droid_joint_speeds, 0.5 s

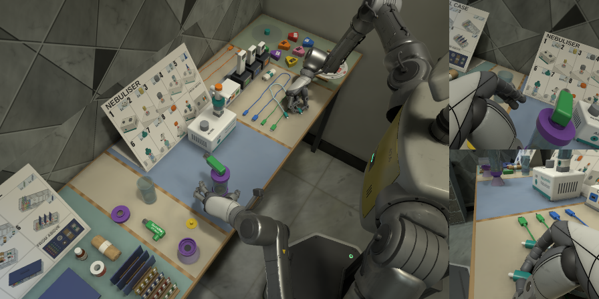R joints 48 85 -121 83 14 52 70, 361 -489 825, -37 43 -82, 76 65 0, 1, tips 18 38 122, 19 62 123, 7 49 68, -11 47 60. L joints 12 42 -49 133 -4 -54 108, 513 73 981, 22 -75 -62, -97 -26 -4, 96, tips 10 5 134, 26 -109 136, 7 -106 135, -11 -44 71. Torso joints 802. Base. Camera 331 572 1915, 19 -56 -81, -94 -35 2

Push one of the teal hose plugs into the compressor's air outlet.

[0.00, 0.00, 0.00, 0.00, 0.00, 0.00, 0.00, 1.00, 0.000, 0.000, 0.000, 0.000, 0.000, 0.000, 0.000, 0.000, 0.000, 0.000, 0.000, 0.000, 0.00, 0.00, 0.00, 0.00, 0.00, 0.00, 0.00, 0.26, 0.001, 0.008, -0.002, -0.015, -0.004, -0.002, -0.002, 0.105, -0.058, 0.000, 0.000, 0.000, 0.000, 0.000, 0.000, 0.000]
